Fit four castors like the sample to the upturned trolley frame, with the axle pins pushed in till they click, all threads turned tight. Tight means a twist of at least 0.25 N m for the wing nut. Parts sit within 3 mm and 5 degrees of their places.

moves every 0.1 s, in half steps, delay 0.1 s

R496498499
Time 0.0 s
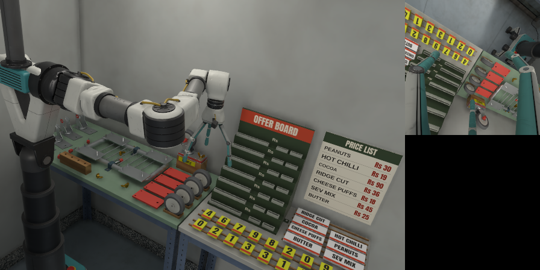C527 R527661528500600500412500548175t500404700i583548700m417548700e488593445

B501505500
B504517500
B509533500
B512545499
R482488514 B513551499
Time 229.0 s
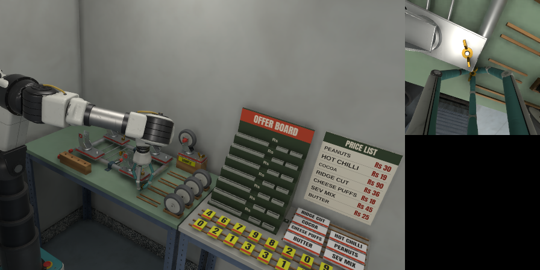C527 R459743576500600500581500441013t500487699i512507699m490507699e478626501

R499390507500496500500
R504370518500486500500
R518384555500458500500e502468517
R536418594500426500500e504476566
R549464629497402500500t500508498i492492497e504490609
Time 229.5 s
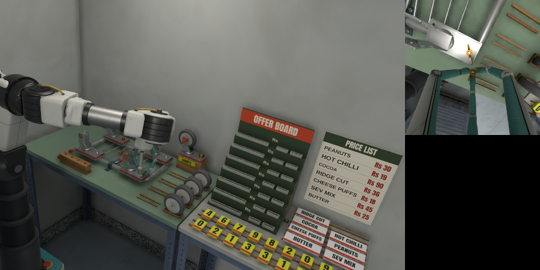C527 R461723579500600501586500448013t500487699i512507699m490506698e478621497

R555498644498390499500e498502630
R555518647500386500500t500509497i491491496e489514638
R557524645501384498500t500510497i490491496m507495498e480522636
R557524645503384500500t500511496i488490495m508494497e470530639
R553524643503386500500
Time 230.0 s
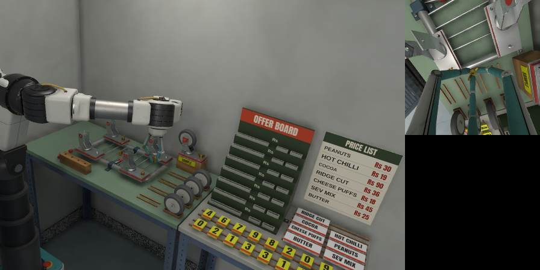C527 R471720605500600499599501514013t500487699i512507699m491506698e477620524

R548520627503400500500m509494496
R538516601501418498500
R523508561502448497500
R511502529
hold
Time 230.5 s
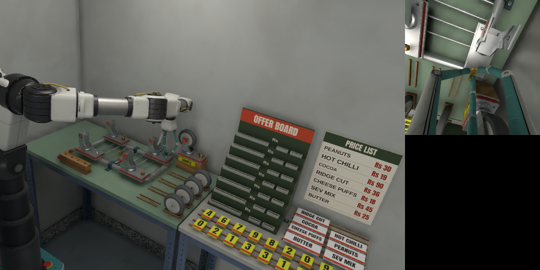C527 R482726633499600499561501579012t500488699i512507699m491506698e469627549

hold
hold
Ri488489495m508494497
R497500498
R497504498
R498508499
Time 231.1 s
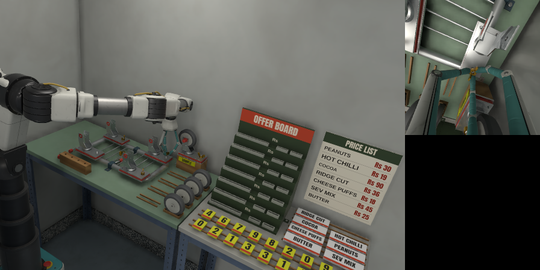C527 R483726634500600500559500581012t500488699i513507699m491506698e468627549

R498510499500498500500
R498512499
R497514498i488489494m507495497
R497514498
hold
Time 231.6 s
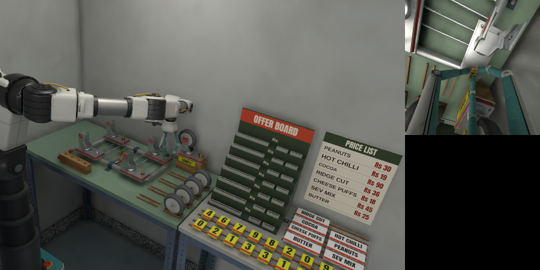C527 R483729634500600500558500581012t500488699i512507699m491506698e468629550

hold
hold
R496498499500540500500
R496498499500578500500
R496498499500608500500
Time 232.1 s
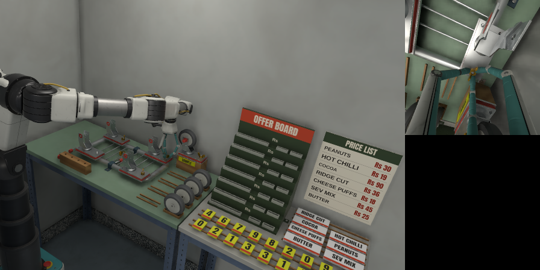C527 R483730634500600500562500579012t500487699i512506699m491506698e468629550

R494498498500616500500t501511497m506494498
R494498498500618500500
R493498499500620500500e499498502
R494500501500620500500
R494500501500614500500t501508497i491492496m504495498
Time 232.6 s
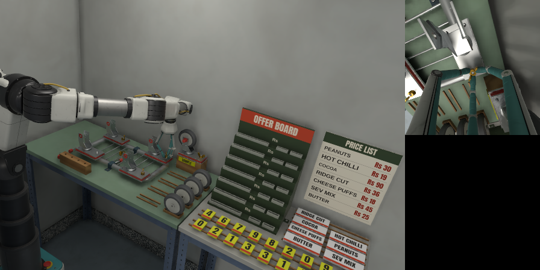C527 R483730634500600500600500508012t500488699i513506699m491507699e468629549

R494500501500580500500t500502499i497497499m501498499
R496500499500544500500t500499500i501500500m499500500
Rt500498500i501500500m499500500
Rt500498500i501501500m498500500
Rt500498500i502501500m497500500
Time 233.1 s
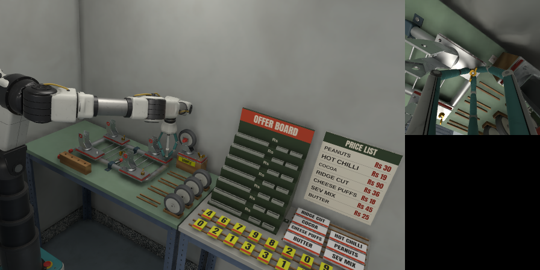C527 R483730634500600500590500456016t500486699i514507699m490509699e468629550

Rt500497500i502501500m496500500
R497496500
Ri499500500m497499500
Ri499499500
hold
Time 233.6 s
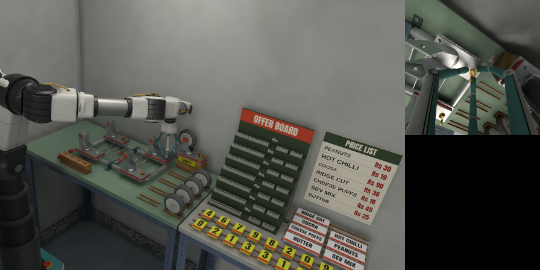C527 R483730634500600500590500456022t500482699i516508699m486510699e468629550

R497496498
Rm499498500
Rm500498500
hold
R496480499
R496452499
R497414500m501498500
R496380499
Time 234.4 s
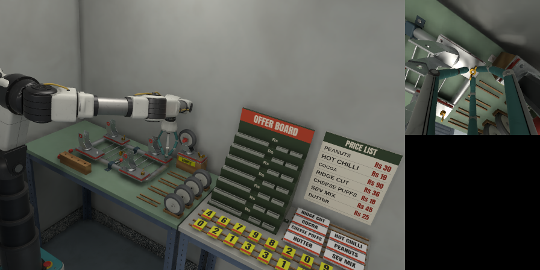C527 R483726634500600500590500456022t500482699i515508699m485510699e468627549

R497358498501504498500m499500500
R496352495503512500500t500499500i500501500
R494382488509536502500t500494500i505504500m494504500e518444461
R492434481518568504500t500489500i510507500m490506500
R490486474524596508500t500485500i514509500m486508500
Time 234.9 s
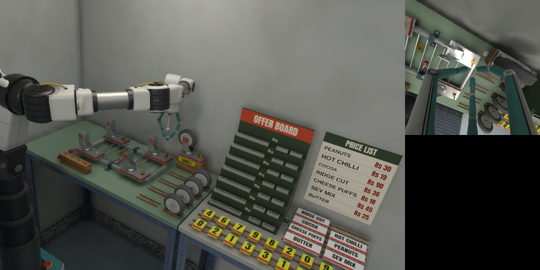C527 R482700633500600504584502446030t500478699i518510699m482511699e471615544

R489516471527608514500t500488500i511507500m489506500
R488536470530612521500
R488552470530612523500
R488576476526592522500
R491598485516558515500e505542464
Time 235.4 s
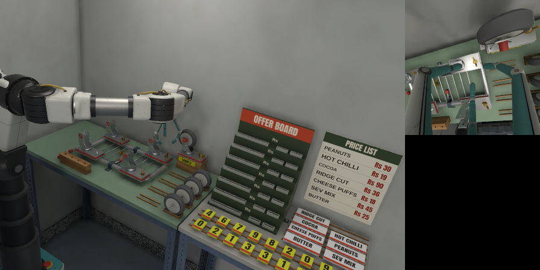C527 R480705629500597525521524405059t500464699i531518699m469518699e477616525

R495608494e499542494
R496600499e496538512
R496580499
R496560499
R497542498
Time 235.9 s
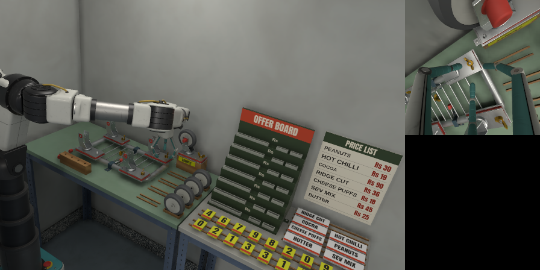C527 R480726628499596529502529404060t500464699i531518699m469518699e477624523

R497528498
R505512504
R517504511
R530498511
R540498501
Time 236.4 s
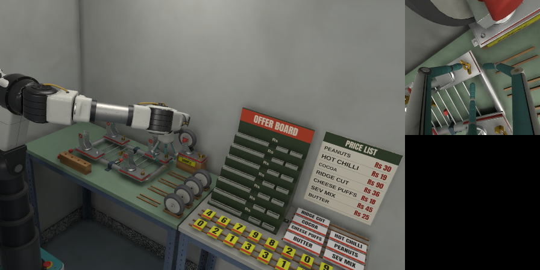C527 R482731629499596529503529404060t500464699i531518699m469518699e477627525

R538496481
R530498462
R509498449
R488498447500502500500t500503500
R466498459
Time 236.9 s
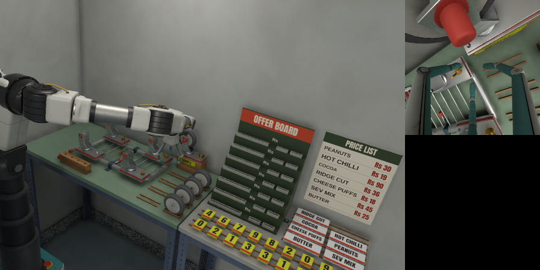C527 R488731624499596530503530405062t500460700i531518699m469518699e477628521

R451498475t500506500
R446498498
R447498519t500505499
R459498539
R481496551t500499500
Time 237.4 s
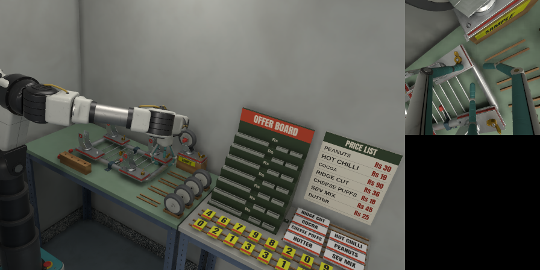C527 R480731622500596529502530404057t500468699i531518699m469518699e478627518

R505496549t500497501e492506547
R525496540t500494501
R541496522t500492501
R548496500t500493501
R544498476t500494501
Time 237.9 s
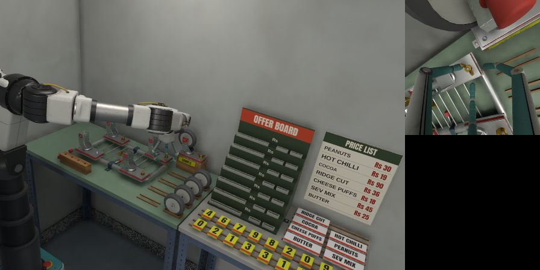C527 R482731630499596529502529404058t500466699i531518699m469518699e476628526

R530498458
R509498449
R487498449t500503500
R466498459t500505499
R450498476t500507499
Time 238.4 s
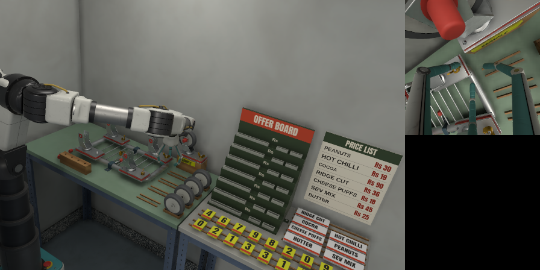C527 R487731622500596530502530405064t500458700i531518699m469518699e478628519

R444498497t500507499
R446498521t500507499
R458498538
R479496552
R503496551t500497501
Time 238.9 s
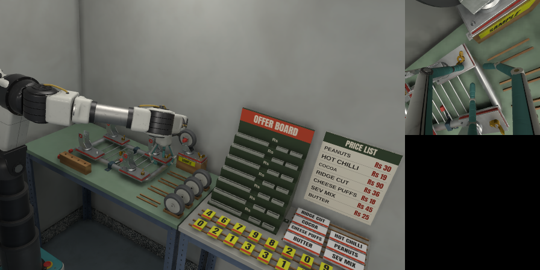C527 R479732624500596529502529404056t500469699i531518699m469518699e478627519

R524496541t500494501
R539496525t500492501e494510524
R547498501t500492501e499504502
R543496480t500494501
R532498459t500497501
